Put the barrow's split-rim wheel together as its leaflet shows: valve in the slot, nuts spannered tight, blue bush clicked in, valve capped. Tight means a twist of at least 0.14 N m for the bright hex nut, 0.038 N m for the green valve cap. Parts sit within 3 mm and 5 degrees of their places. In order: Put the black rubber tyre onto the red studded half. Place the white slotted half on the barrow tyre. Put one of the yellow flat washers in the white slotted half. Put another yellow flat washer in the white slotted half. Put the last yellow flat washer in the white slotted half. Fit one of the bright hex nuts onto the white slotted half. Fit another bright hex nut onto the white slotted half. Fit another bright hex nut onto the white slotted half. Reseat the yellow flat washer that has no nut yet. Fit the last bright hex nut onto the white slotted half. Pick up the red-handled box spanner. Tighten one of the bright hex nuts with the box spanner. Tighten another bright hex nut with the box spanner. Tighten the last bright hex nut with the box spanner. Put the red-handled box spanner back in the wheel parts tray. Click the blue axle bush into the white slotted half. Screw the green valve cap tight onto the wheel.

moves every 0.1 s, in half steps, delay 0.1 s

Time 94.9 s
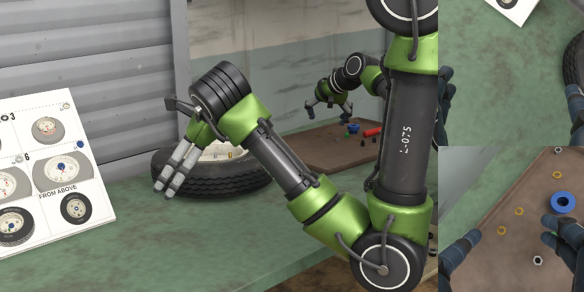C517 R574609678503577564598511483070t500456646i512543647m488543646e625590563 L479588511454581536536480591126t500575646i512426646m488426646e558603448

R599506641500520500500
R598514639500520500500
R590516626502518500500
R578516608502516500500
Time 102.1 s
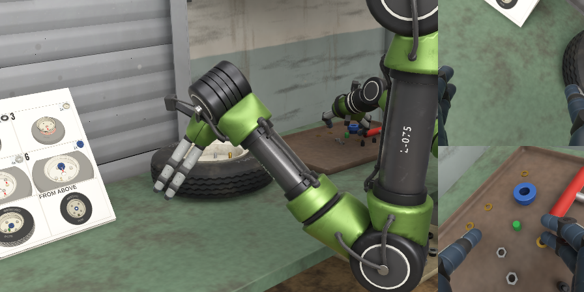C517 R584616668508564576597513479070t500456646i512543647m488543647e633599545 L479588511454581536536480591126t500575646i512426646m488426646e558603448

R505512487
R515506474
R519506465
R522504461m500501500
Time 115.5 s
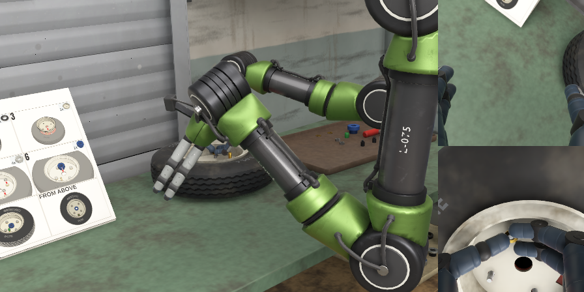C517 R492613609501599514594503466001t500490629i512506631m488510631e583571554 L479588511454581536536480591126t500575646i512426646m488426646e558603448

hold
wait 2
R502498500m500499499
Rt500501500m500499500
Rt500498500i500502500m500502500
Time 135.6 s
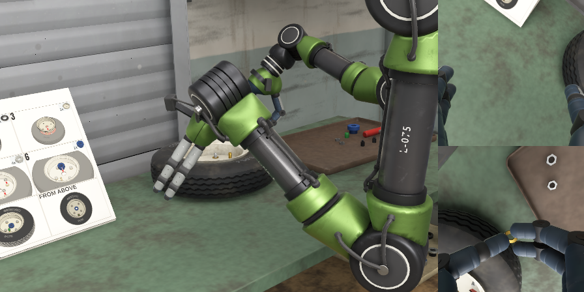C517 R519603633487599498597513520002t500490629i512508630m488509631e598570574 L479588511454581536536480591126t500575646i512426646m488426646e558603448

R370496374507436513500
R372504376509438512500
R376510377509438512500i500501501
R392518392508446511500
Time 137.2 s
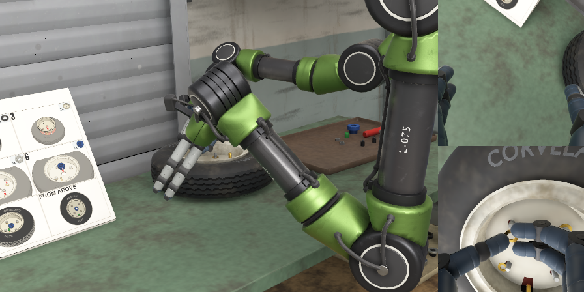C517 R480609597479598495563517576002t500490629i512509631m488508631e575553566 L479588511454581536536480591126t500575646i512426646m488426646e558603448

R500516500
R502510500
R504506497
hold
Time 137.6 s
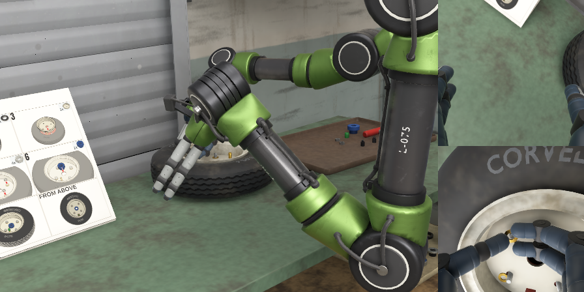C517 R478612598479598495563517576002t500490629i512509630m488508631e573548567 L478588511454581536536480591126t500575646i512426646m488426646e558603448

hold
R505500497
R508500498
R506500501
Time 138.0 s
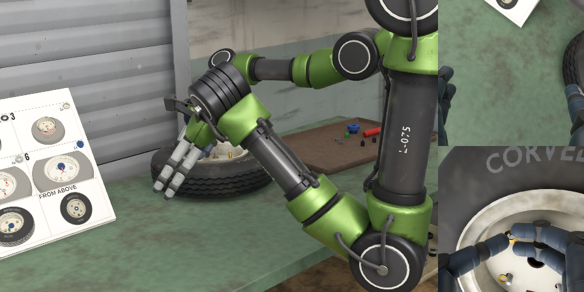C517 R478612598479598495563517576002t500490629i512509630m488508630e573548567 L478588511454581536536480591126t500575646i512426646m488426646e558603448

R504502501
Ri500499500
R504500497
Rt500504501i500496500m500496500
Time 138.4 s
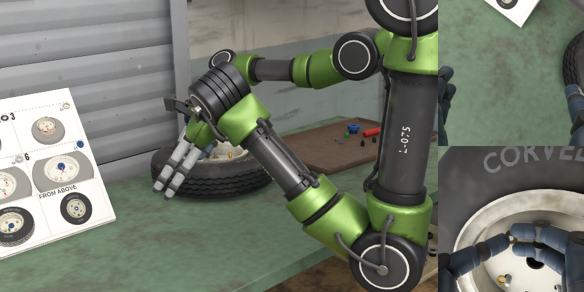C517 R479613598479598495563517576001t500490629i512508630m488508630e573548567 L478588511454581536536480591126t500575646i512426646m488426646e558603448

hold
hold
Rt500501499i500499500m500498499
Rt500501499i500499500m500497499
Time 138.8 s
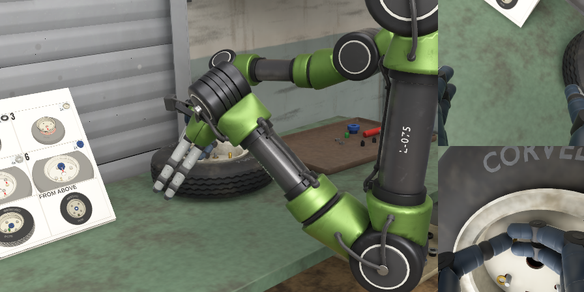C517 R479613598479598495563517576000t500493630i512505630m488507631e573548567 L479588511454581536536480591126t500575646i512426646m488426646e558603448

Rt500500499i500500499m500498499
Rt500497500i500504500m500502499
Rt500493500i500508500m500507499
Rt500492501i500510501m500508500
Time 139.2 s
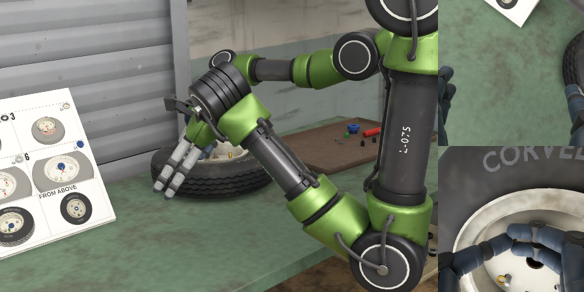C517 R479613598479598495563517576000t500493629i512505630m488506631e573548567 L479588511454581536536480591126t500575646i512426646m488426646e558603448

hold
hold
Rt500497500
hold
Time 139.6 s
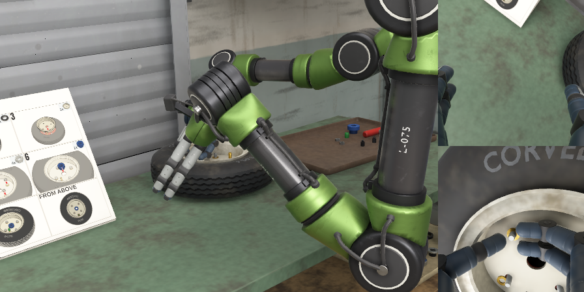C517 R479613598479598495563517576011t500486630i512514631m488514631e573548567 L478588511454581536536480591126t500575646i512426646m488426646e558603448

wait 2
R504490497
R504476497
R511460506500506500500
R526444517498512498500
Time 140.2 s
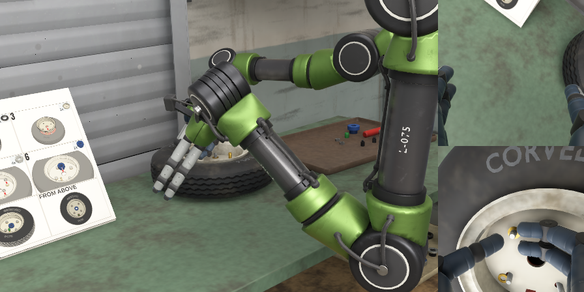C517 R478611598479598495563517575014t500484629i512515631m488514631e574549567 L478588511454581536536480591126t500575646i512426646m488426646e558603448

R554442542495526497500t500501500
R588450569492540493500
R615468592490554492500
R633482607490560490500
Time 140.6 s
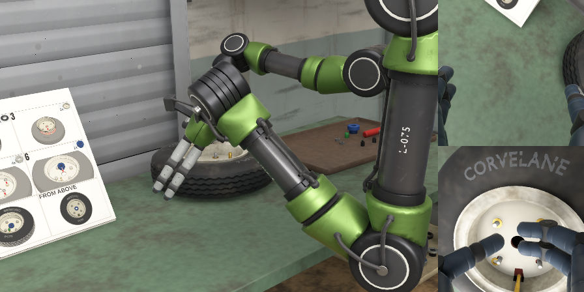C517 R487603605480598496574518565013t500485629i512515631m488514631e579557567 L478588511454581536536480591126t500575646i512426646m488426646e558603448

R638494612490564490500
R640502614490564490500
R638508614490564492500
R638512614492564491500
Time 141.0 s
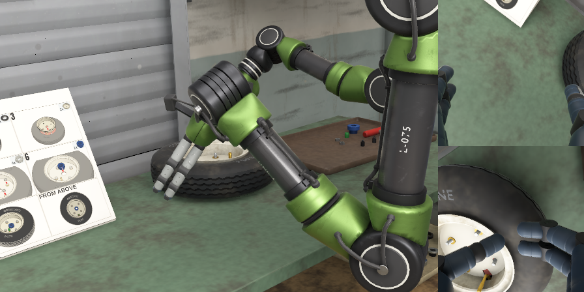C517 R508602623484599496593516534013t500485629i512515631m488514631e592568571 L479588511454581536536480591126t500575646i512426646m488426646e558603448

R638516614492564491500
R638518614494564491500
R638518614494566491500
R638520612496566491500
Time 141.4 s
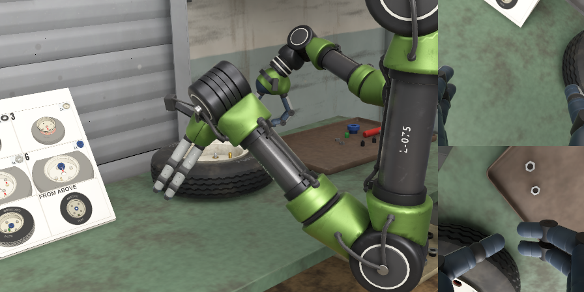C517 R530605642487599497599513499013t500485629i512515631m488514631e603573575 L479588511454581536536480591126t500575646i512426646m488426646e558603448

R638522612496566491500
R638522612496564491500
R638524614496564491500
R638524614498564490500
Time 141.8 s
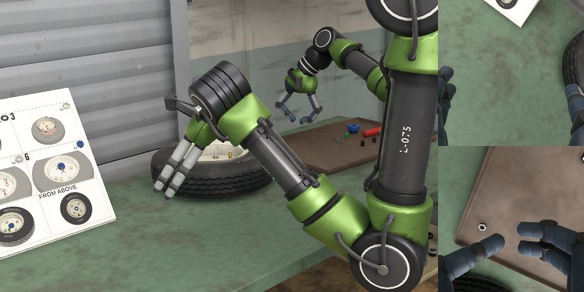C517 R552608660491600497593507463013t500485629i512515631m488514631e612574580 L479588511454581536536480591126t500575646i512426646m488426646e558603448

R636524613500566490500
R636524613500566490500
R636524613500564492500
R636526613500564492500
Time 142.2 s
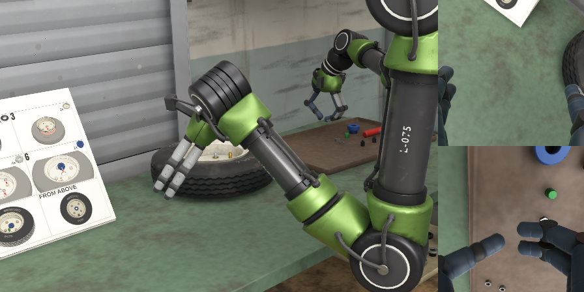C517 R574613679495600498574502433013t500485629i512515631m488514631e619570587 L479588512454581536536480591126t500575646i512426646m488426646e558603448

R628526606502560491500
R614522595503556493500
R588516569503542493500
R553508540
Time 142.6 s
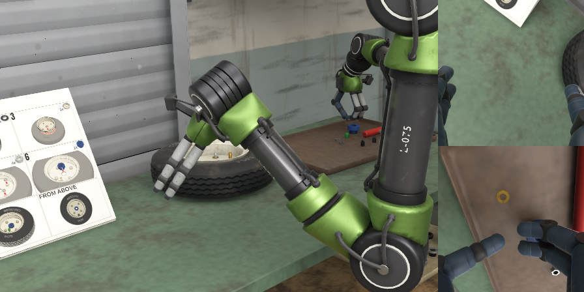C517 R594617696499600499548499412013t500485629i512515631m488514631e624560596 L479588512454581536536480591126t500575646i512426646m488426646e558603448

hold
R507498503
hold
hold
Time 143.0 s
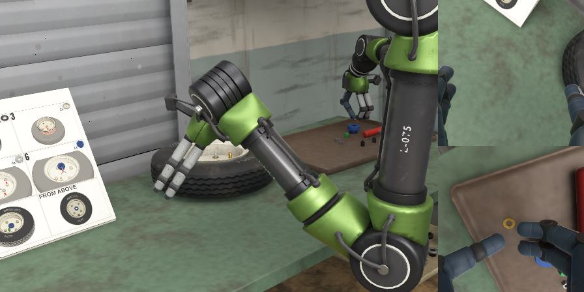C517 R598618700500600499542499409013t500485629i512515631m488514631e626555600 L479588512454581536536480591126t500575646i512426646m488426646e558603448

R500510500502490500500t500496500i500504500m500504500
R502524500502480502500t500493500i500506500m500507500
R504532499502480502500
R504534497
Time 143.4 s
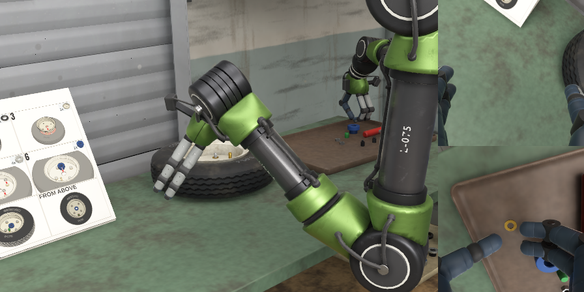C517 R598620700500600500547500412021t500480629i512518631m488518631e626554600 L479588512454581536536480591126t500575646i512426646m488426646e558603448

R502528498500494500500
R499520496
hold
hold
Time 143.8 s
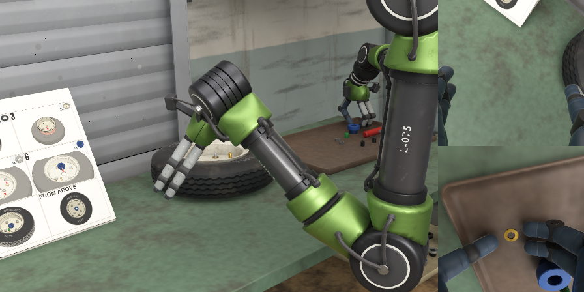C517 R599625700500600500551500414026t500478629i512521631m488521631e626550602 L479588512454581536536480591126t500575646i512426646m488426646e558603448

hold
hold
Rt500503501i500495500m500496500
Rt500504501m500495500
Ri500495500m500495500
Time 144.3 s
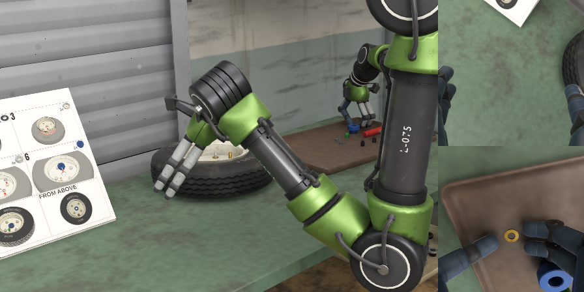C517 R598625701500600500551500414023t500479629i512519631m488520631e626550603 L479588512454581536536480591126t500575646i512426646m488426646e558603448

Rt500504501i500494500m500495500
Rt500505501i500495500m500495500
Ri500495500m500495500
R503502493t500505500i500494500m500495500
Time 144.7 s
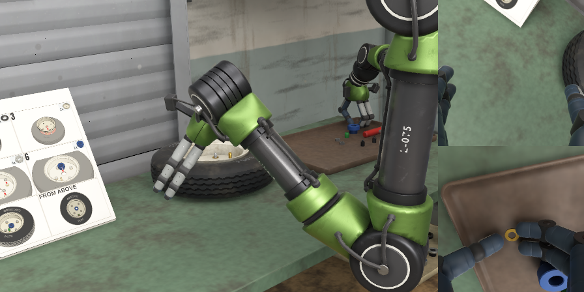C517 R598625701500600500551500414012t500485629i512513631m488514631e626550603 L479588512454581536536480591126t500575646i512426646m488426646e558603448

Rt500505500i500494500m500495500
Rt500505500i500494500m500495500
Rt500504501i500495500m500495500
R501500494t500500501i500499499m500499499
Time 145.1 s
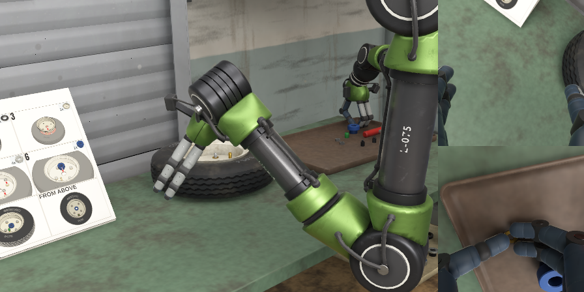C517 R598625700500600500551500414001t500490629i512507631m488509631e626550603 L479588512454581536536480591126t500575646i512426646m488426646e558603448

R501492494t500501499m500498498
R501484494500498500500
R494468489500482500500
R485454479500462500500
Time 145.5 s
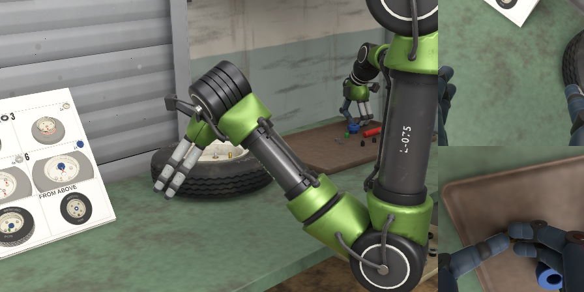C517 R598624700500600500551500414001t500490629i512506630m488509631e626551602 L479588512454581536536480591126t500575646i512426646m488426646e558603448

R467444460500430498500
R451442441498404498500
R434446428497384496500
R426452419496372499500
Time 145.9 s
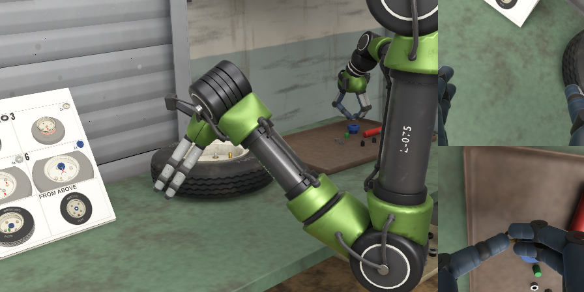C517 R593616694501600500579499439001t500490629i512506630m488509631e627556599 L479588512454581536536480591126t500575646i512426646m488426646e558603448

R421460414496368499500
R418466413494368499500
R418470411498368500500
R418472411502370502500
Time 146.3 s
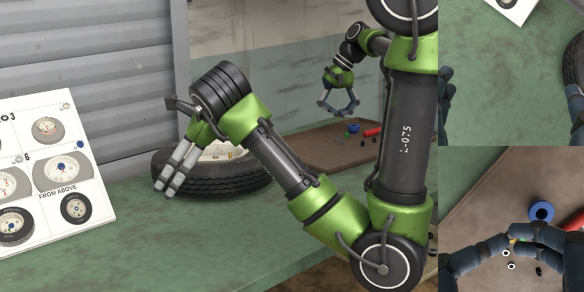C517 R581610682504600500600496506001t500490629i512506630m488509631e622554599 L479588512454581536536480591126t500575646i512426646m488426646e558603448

R424476412517376503500
R429478417532384508500
R439484421549394510500
R443488424564404513500
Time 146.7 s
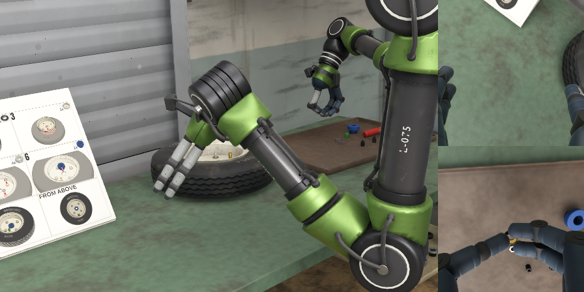C517 R569607669498599512575493566001t500490629i512506630m488509631e616557595 L479588512454581536536480591126t500575646i512426646m488426646e558603448

R446492426576410513500
R445492424584410509500
R441492420586408500500
R435492415585404488500
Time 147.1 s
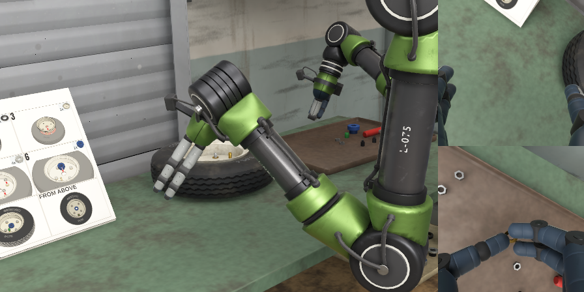C517 R559605658477586546535464586001t500490629i512506630m488509631e616577578 L479588511454581536536480591126t500575646i512426646m488426646e558603448

R428492411578402473500
R422490410571400459500
R420490408565400448500
R417492407559400439500
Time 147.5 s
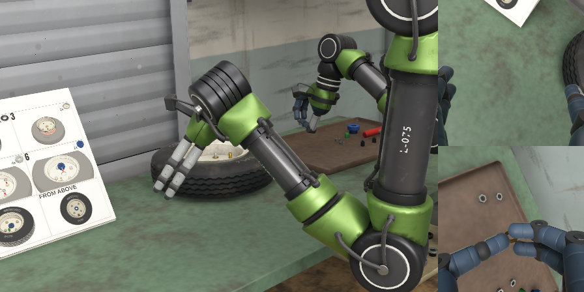C517 R547604645458567561484428567001t500490629i512506630m488509631e616589561 L479588511454581536536480591126t500575646i512426646m488426646e558603448

R417492407554402434500
R415494407549402431500
R418494411542402426500
R419494415531400422500
